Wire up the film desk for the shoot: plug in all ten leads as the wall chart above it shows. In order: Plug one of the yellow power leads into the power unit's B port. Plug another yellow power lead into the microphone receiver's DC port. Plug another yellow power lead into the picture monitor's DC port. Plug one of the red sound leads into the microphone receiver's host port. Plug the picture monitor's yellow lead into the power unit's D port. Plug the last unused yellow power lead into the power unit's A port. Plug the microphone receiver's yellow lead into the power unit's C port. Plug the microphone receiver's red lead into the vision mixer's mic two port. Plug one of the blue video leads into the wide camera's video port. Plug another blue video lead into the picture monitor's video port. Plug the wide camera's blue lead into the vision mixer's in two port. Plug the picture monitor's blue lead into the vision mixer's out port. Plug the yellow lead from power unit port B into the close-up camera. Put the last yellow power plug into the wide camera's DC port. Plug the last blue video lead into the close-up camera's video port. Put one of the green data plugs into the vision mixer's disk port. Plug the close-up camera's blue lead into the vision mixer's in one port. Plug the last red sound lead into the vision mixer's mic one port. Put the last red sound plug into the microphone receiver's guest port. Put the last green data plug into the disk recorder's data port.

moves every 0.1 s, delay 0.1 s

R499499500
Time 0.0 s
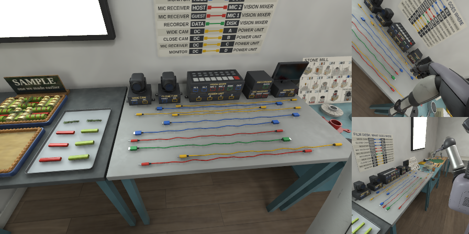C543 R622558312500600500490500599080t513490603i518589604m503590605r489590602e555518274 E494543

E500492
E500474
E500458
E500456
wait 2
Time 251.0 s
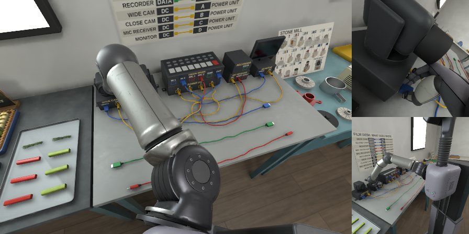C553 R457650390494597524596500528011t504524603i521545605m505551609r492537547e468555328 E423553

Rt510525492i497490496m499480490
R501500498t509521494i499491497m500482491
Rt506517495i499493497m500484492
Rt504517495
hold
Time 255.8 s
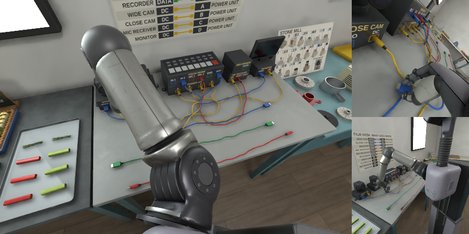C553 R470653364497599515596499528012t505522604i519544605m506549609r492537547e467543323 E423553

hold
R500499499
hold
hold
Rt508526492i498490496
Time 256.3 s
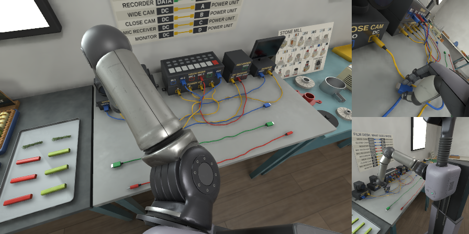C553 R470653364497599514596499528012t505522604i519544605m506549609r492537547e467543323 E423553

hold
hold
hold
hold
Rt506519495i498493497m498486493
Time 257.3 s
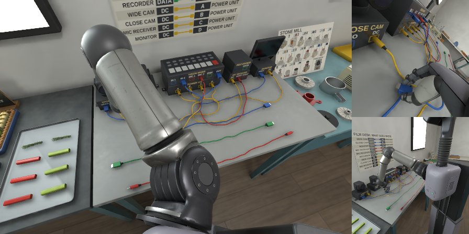C553 R470653364497599514596499528015t504520604i519545605m506551609r492537547e467543323 E423553

Rt505490500i500518500m499514497r500499504
Rt506491501i501522500
Rt506494500i500515500m499509498r500499504
Rt504500500i500504500m500502499r500499504
Rt502504500r500499504
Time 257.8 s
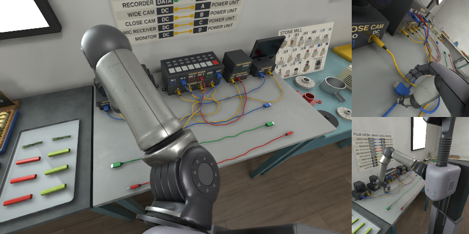C553 R470653364497599514596499528043t511510604i520566605m505565606r492535551e467543322 E423553

Rr500499503
Rr500499502
hold
hold
hold
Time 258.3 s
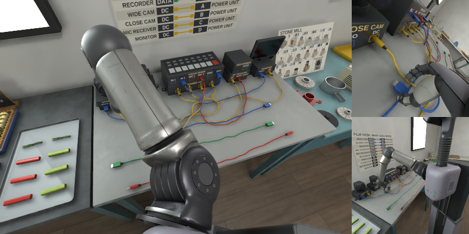C553 R470653364497599514596499528038t512514605i520565605m505565605r492534555e467543322 E423553

hold
R500486498499500500500
R500474497
R501466492499500501500
R503467487
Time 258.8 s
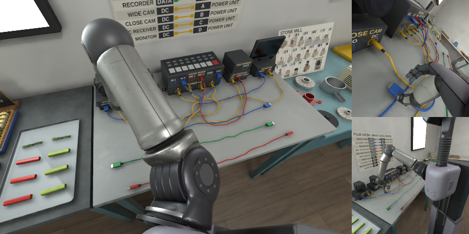C553 R470648363496599513596500528038t512514605i520565605m505565605r492534555e469540322 E423553

R503477488
R502487493
hold
hold
hold
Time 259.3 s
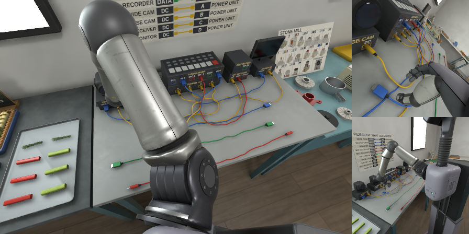C553 R471641361496599513596501528038t512514605i520565605m505565605r492534555e473532319 E423553

hold
hold
hold
hold
hold
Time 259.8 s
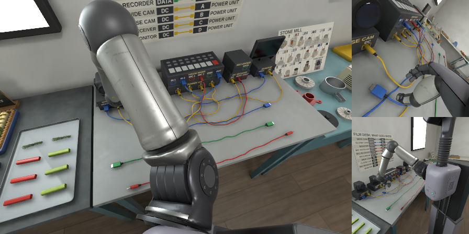C553 R471641360496599513596500528038t512514605i520565605m505565605r492534555e473532319 E423553

hold
R490498503504495501500t500503500i500498501m500496500
R481499506507491502500t500504500i500496501
R480507506508489503500t500501500i501500500m500499500
R485515504507491502500t501507499i500496499m500496499r500500499
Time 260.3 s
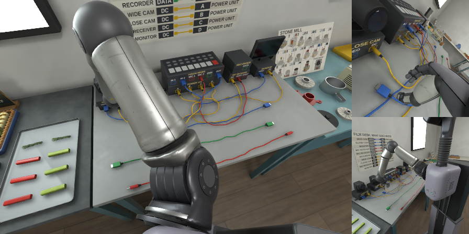C553 R467641362494598517594500534032t512517605i520562606m505561605r492534555e471533317 E423553

R493515502505495502500t500502500i500498500m500499500r500500501e480512494
Rt501506499i500495499m500496499r500500499
Rt500499500i500499500m500501500r500500501
Rm500501500
hold
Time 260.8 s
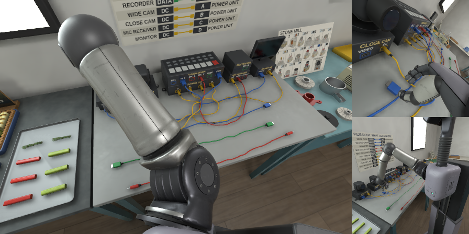C553 R464645363490597522592500539026t513521604i520559605m505559605r492534555e464536315 E423553

R500499499i500501500
R499503501
R497509504
R497516506
R497521507
R498521505500499500500
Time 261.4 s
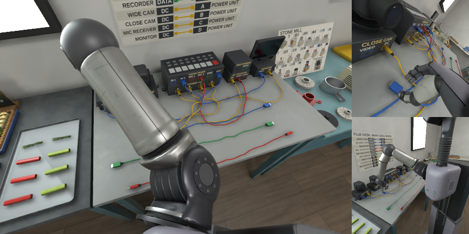C553 R463648365490597522592500539028t513519604i520560605m505560605r492534556e463539317 E423553

R499518502
R500512500
hold
R500502499
hold
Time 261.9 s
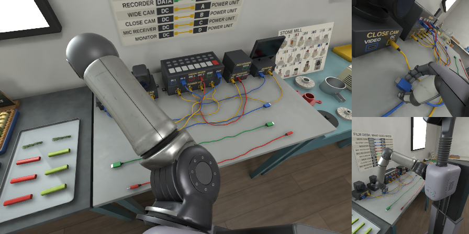C553 R463655366490597522592500540028t513519604i520560605m505560605r492534556e461545319 E423553

Rt500504500i500496500m500496500
hold
Ri500496500
Rt500503500i500496500m500496500
Rt500503500i500496500
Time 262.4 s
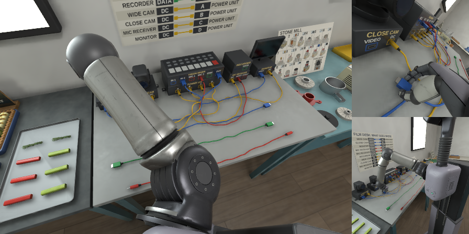C553 R463655366490597522592500540020t513523604i520555605m505556605r492534556e461545319 E423553

Rt500501500i500496500m500496500
Rt500498500i500501500m500496501
Rt500503499i500498499m499500500r500500499
Rt501513497i499494499m499497499r500500498
Rt502522493i498490497m499494497r500500497
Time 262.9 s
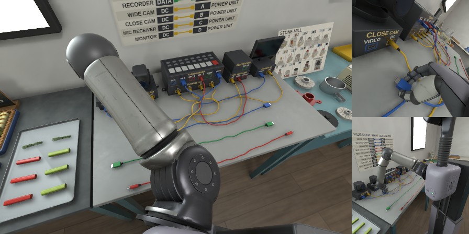C553 R463655366490597522592500540019t513522604i520554605m505554605r492534556e461545319 E423553

Rt502522492i498489496m500491496
Rt502521492i498488496m500490496r500500498
Rr500500498
Rr500500498
Rr500500498
hold
R500499501500501500500r500500498
R497496509501503500500
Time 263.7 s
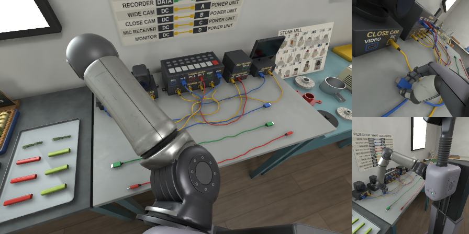C553 R463655366490597522592500540015t513525604i519553605m505554604r492534551e461545319 E423553

R494492519501506500500t502517494i499489496m499492497r500501498
R492490528501507500500t501514496i499491497m499494498r500501498
R490490533501507500500
R490491535501506500500r500501499
R490493534501505500500
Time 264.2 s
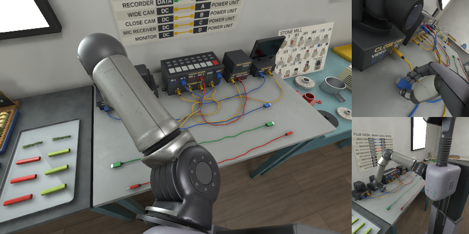C553 R460652374492597523594500533016t512525604i520553605m505554605r492535548e465547323 E423553

R491495530
R493498524
R495498516
R497499510
R498498506
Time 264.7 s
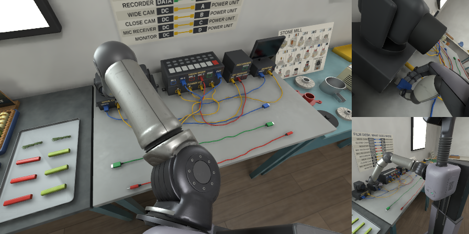C553 R457651386493597524596499529016t512525604i520553605m505554605r492535547e467554327 E423553

R498499505
hold
Rt505517495m500492497r500501499
Rt506519494i499490497m500490496
Rt507521492i499489496m500489495
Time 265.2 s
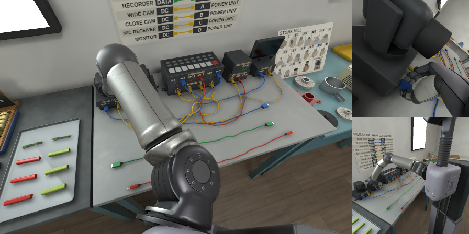C553 R456651389493597524596499529016t509525604i519553605m505555605r492536547e467555328 E423553

hold
hold
R500499499
R501498496
R501498495
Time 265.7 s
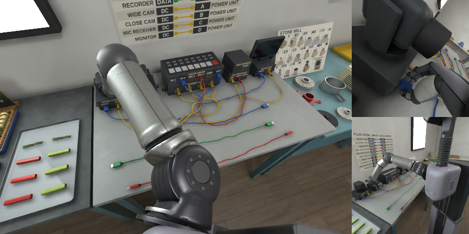C553 R457651388493597524596499529015t510525604i520552605m505554605r492536546e467555328 E423553

R501499494
Rt505514496i498492498m500493498
R501498498
R500498501
R499499503t502515496
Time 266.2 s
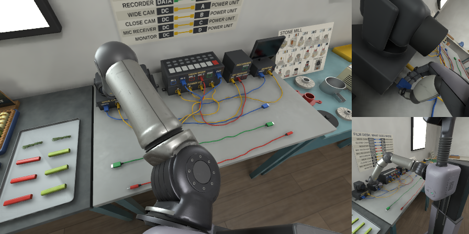C553 R457651387493597525596499529016t514525604i519554606m505553605r492536546e468554328 E423553

R498499504
R498499504
R499499504t503517494i499490496m500493496
Rt503519493i499489496m500492496e497503499
Rt504522492i499488496m499491496
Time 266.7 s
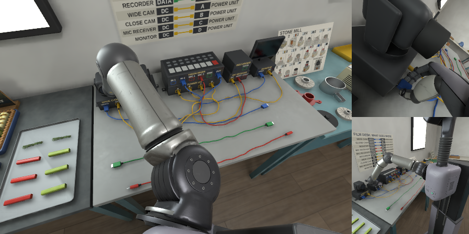C553 R457651389493597524596499529016t512524604i519553605m505553604r492536546e468555328 E423553

hold
hold
hold
R496500503t506529487i498485494m500487494
R493500504t506531486i498484494
R491500506t506531485i498484493
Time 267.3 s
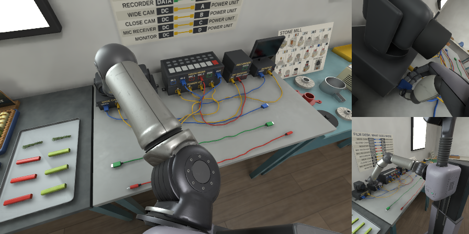C553 R457650389493597524596499529015t512525604i520552605m504553604r492536546e467555328 E423553

R490501508m500486493
R489501509
R489501510
R489502509t505529486i497483494m500485494
hold
